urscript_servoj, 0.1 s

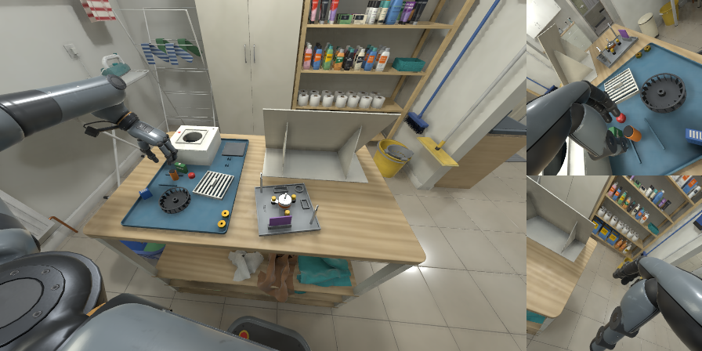R joints 6 81 52 103 -94 111 -172, 380 -418 372, 1 0 -100, 100 0 1, 96, tips 17 -13 122, 29 106 123, 6 107 125, -18 107 121. L joints 73 95 -81 75 143 -81 -91, 506 491 105, 1 0 -100, -17 99 0, 36, tips 17 -21 124, 26 -73 125, 6 -73 125, -13 -40 66. Torso joints 595. Base. Head 15 45. Camera 129 21 512, 68 18 -71, 25 -97 0
servoj([0.1117, 1.4135, 0.9057, 1.8062, -1.6414, 1.9446, -3.0055]) # right
rq_move(0) # right
set_thumb([0.017, -0.013, 0.122]) # right
set_index([0.029, 0.106, 0.123]) # right
set_middle([0.006, 0.107, 0.125]) # right
set_ring([-0.018, 0.107, 0.121]) # right
servoj([1.2733, 1.6552, -1.4189, 1.3082, 2.5042, -1.4151, -1.5887]) # left
rq_move(160) # left
set_thumb([0.017, -0.021, 0.124]) # left
set_index([0.026, -0.073, 0.125]) # left
set_middle([0.006, -0.073, 0.125]) # left
set_ring([-0.013, -0.040, 0.066]) # left
set_torso([0.595])
set_base([0.000, 0.000, 0.0000])
set_head([0.2542, 0.7896])

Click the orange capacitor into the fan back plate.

servoj([0.1120, 1.4144, 0.9042, 1.8058, -1.6412, 1.9436, -3.0051]) # right
set_index([0.029, 0.106, 0.124]) # right
servoj([1.2433, 1.6378, -1.4223, 1.3186, 2.5055, -1.3748, -1.6006]) # left
set_base([0.000, 0.000, -0.0002])
